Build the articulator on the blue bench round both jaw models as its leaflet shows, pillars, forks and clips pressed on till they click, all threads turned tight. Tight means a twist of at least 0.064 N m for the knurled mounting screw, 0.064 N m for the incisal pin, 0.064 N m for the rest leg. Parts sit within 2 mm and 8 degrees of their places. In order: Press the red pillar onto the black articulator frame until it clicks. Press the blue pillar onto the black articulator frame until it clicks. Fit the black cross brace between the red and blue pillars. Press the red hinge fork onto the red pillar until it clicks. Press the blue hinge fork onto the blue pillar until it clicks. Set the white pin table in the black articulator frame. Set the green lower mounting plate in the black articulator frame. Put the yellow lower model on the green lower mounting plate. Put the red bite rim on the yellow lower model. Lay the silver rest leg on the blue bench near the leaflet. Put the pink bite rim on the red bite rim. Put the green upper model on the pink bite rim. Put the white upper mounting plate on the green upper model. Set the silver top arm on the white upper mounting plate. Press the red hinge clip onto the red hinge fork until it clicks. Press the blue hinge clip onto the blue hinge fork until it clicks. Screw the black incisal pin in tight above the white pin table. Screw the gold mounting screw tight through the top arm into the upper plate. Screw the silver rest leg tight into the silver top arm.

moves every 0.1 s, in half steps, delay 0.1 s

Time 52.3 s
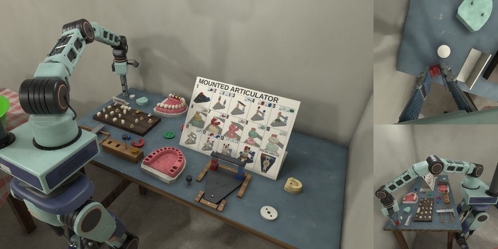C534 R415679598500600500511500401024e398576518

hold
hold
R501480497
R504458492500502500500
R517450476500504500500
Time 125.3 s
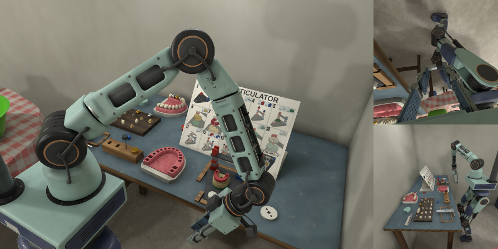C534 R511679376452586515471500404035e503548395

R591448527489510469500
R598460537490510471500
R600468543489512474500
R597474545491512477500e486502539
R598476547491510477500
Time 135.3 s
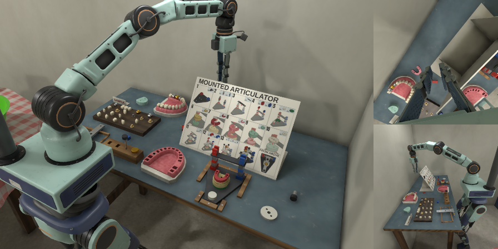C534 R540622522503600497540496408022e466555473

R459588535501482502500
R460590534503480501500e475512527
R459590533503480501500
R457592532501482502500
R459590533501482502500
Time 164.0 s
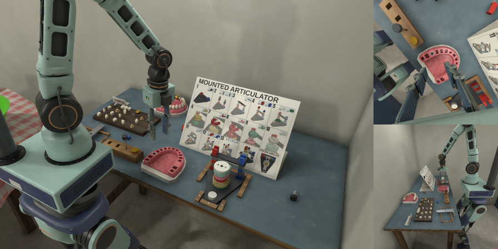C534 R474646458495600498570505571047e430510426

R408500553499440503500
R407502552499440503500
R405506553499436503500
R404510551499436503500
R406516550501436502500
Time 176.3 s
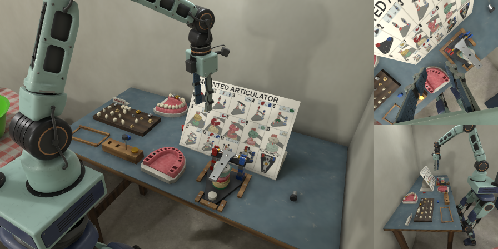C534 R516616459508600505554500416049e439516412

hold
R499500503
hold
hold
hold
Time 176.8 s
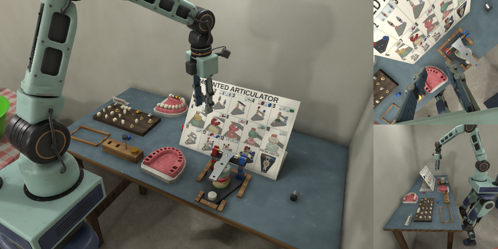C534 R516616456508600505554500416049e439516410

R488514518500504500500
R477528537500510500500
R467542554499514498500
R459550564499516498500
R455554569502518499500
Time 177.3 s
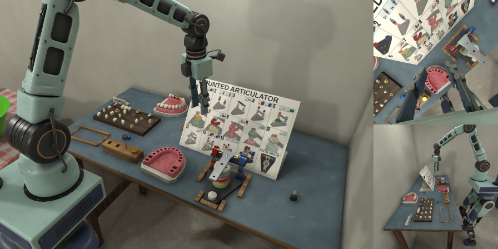C534 R511622462508600504549500413049e439517414

R457554571502518499500
R457554571501518497500
R455556572501518497500
R457556571502518499500
R459556572502518499500
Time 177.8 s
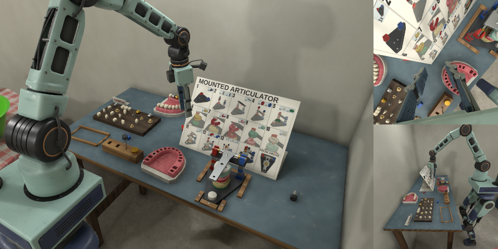C534 R499637482511599502533498405049e436523428

R462558572502518499500
R468560573501518497500
R481564571502516496500
R497568570502514496500
R516568562503512493500
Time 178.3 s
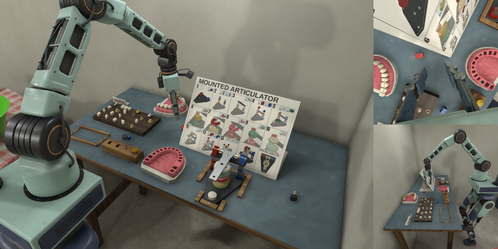C534 R490652500512599500517498401049e433537445

R531566552503510493500
R534554540504506495500
R531538525504502495500
R518518512
R507504503
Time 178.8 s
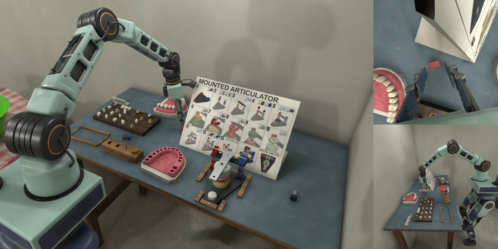C534 R496670515517598500507499400049e437554457

hold
hold
R503520501500502500500
R504538499501504502500
R504544499
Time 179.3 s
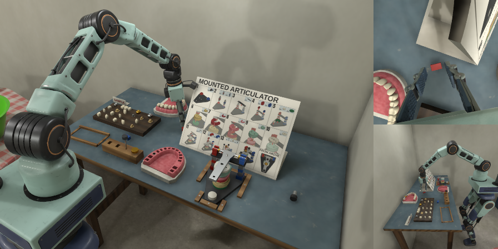C534 R497672515518598501507499400049e437555458

R502534499
R500520500
hold
hold
R499500498500500500472
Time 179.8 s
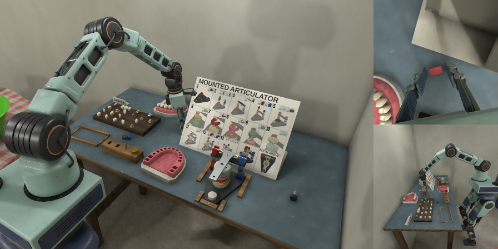C534 R498680515517598501506500400049e439560459

hold
hold
hold
hold
hold
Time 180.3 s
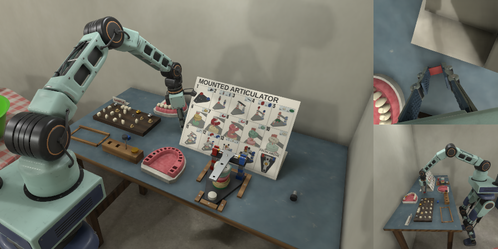C534 R497680515517598501506500400031e439560459

hold
hold
R500478500
R495456496
R484444480501504502500
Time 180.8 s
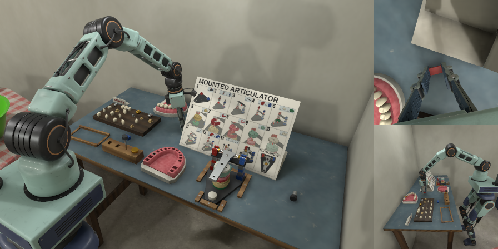C534 R498678515517598501506500400030e439559459

R473444460499508503500
R468444442499512506500
R467446428497514507500
R479450420499516506500
R494454414498518504500
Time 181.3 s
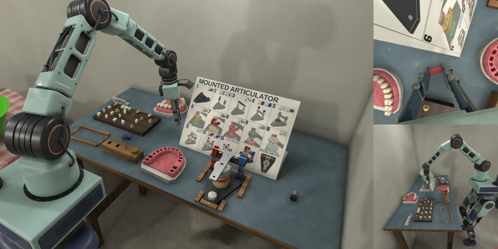C534 R491663503515599500498501400030e433541450

R515460412498518504500
R532466415498518501500
R549472420497518499500
R560480425497518499500
R570484428498520497500
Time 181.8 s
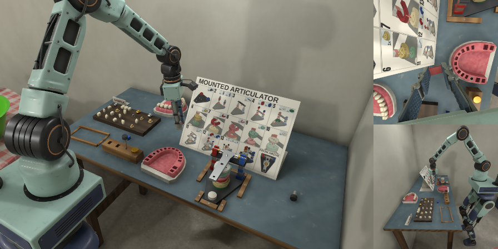C534 R496652480513599498481500402030e433529437

R571488430498520497500
R572490431498518497500
R573492433498518497500
R574494435498518497500
R567496439498516497500
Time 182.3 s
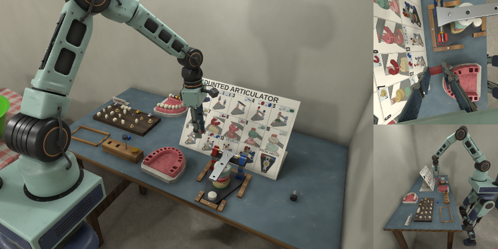C534 R516648460514599494464499407030e441529433

R555498450498514497500
R541500465499510496500
R521500481
hold
R498500501500500500500
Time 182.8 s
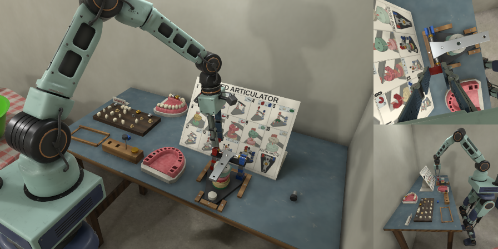C534 R529648448516598491454499411030e448531431

hold
hold
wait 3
R501500502
hold
hold
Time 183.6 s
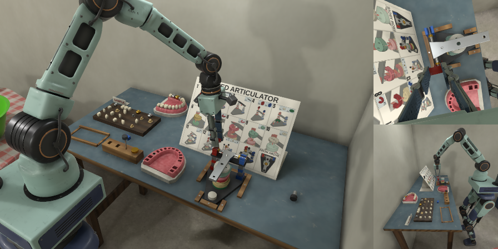C534 R529648448516598491454499411030e448531431

hold
R494502495
R490506490500502500500
R494508492
R498510497
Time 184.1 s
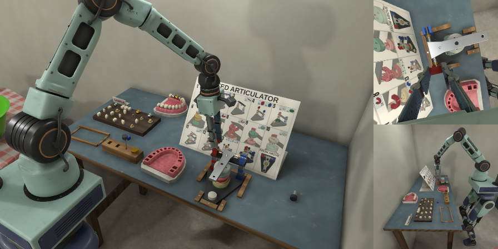C534 R528649447516598491453500412030e448530431

R500510500
R500510500
R500510500
R500510500
R500508500
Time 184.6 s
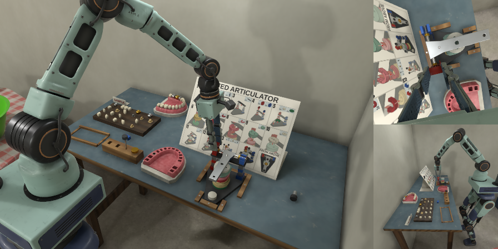C534 R528652447516598491453499412030e449531432

hold
R500500500
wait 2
R500504500
R500508500
R500510500
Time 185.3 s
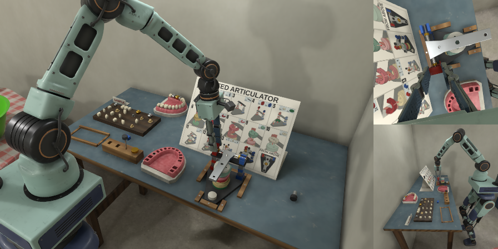C534 R528653447516598491453499412030e449532432

R500510500
R500514500
R500518500501500502500
R500522500
R500526500
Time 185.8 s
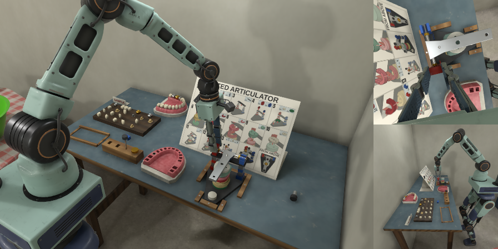C534 R528653447516598492453500412030e450532432

hold
hold
hold
R498512501
R500500500
R500498500
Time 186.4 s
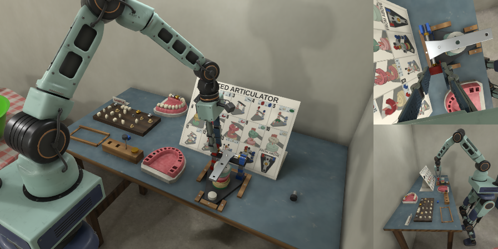C534 R528653447516598492453500412030e450532432

hold
hold
R501498502500500500513
hold
hold
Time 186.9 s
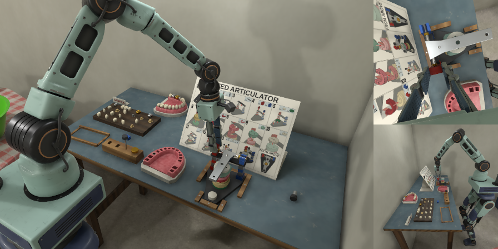C534 R528653447515598492453500412035e450532432

hold
hold
hold
R499478498
R496458501
R476466511500492500500
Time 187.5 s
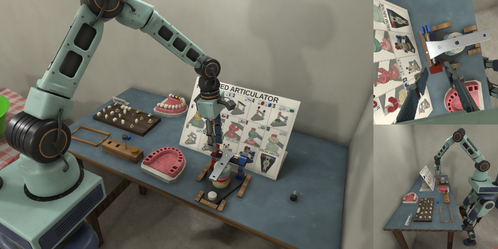C534 R528650447515598492453500412043e449531431

R455490526499480503500
R432508539501470504500
R417518545501464504506
R407522549501462504500
R406524550501460504500
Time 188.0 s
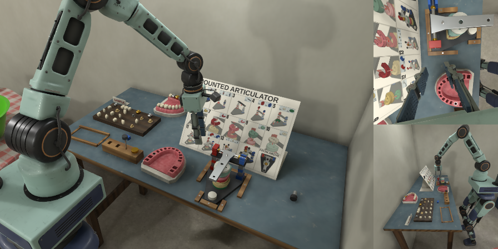C534 R511649456515599496476499403047e441525428

R407526549499460506500
R409526551500460507500
R409528551500460507500
R409528551500460507500
R409526551499460506500
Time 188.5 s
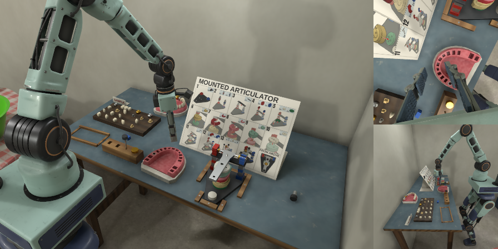C534 R485657469510599500514499401049e433523429

R407526549499460506500
R406526550499460506500
R407526552499460506500
R410524549499462506500
R410526549497462507500
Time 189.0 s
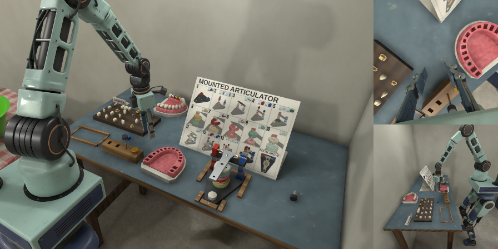C534 R460664483506600502550499414049e428525434

R409526551497460507500
R415524546498462504500
R428520537499468503500e472520526
R446516527499478503500e479516522
R472508516498488501500
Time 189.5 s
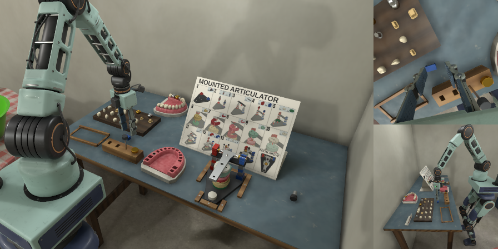C534 R438670494502600500575499434049e421531442

hold
R500500500
hold
R500504500
R500520500501502502500
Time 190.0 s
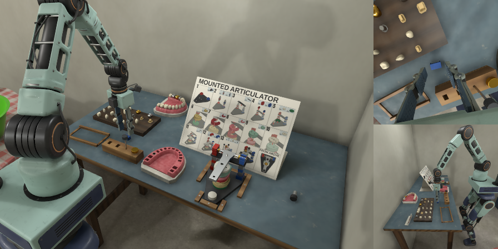C534 R435671496501600500579499438049e420532444

R502536499
R502540499501502502500
R501534502
R500518500
R500506500
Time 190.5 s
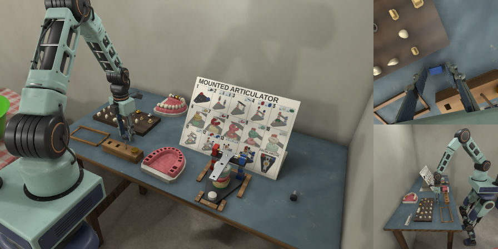C534 R435680496500600500578500437049e422537448

hold
R500500500500500500472
hold
hold
hold
hold
